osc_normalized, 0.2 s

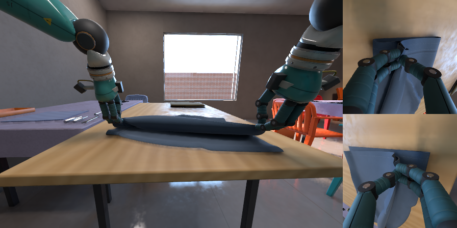R 475 -259 63, 46 0 -89, -89 0 -46, 0, tips 0 -5 144, 12 1 145, -12 3 146. L 602 160 54, 47 0 -89, 89 1 47, 0, tips 0 6 146, 12 -7 147, -12 -6 147. Base. Head -3 11. Camera 185 -5 151, 98 -5 -20, -5 -100 0

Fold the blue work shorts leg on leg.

[-0.009, -0.005, -0.024, 0.000, 0.000, 0.000, 1.00, 0.000, 0.000, 0.000, 0.000, 0.000, 0.000, 0.000, 0.000, 0.000, -0.004, 0.005, -0.015, 0.000, 0.000, 0.000, 1.00, 0.000, 0.000, 0.000, 0.000, 0.000, 0.000, 0.000, 0.000, 0.000, 0.000, 0.000, 0.000, 0.000, 0.000]
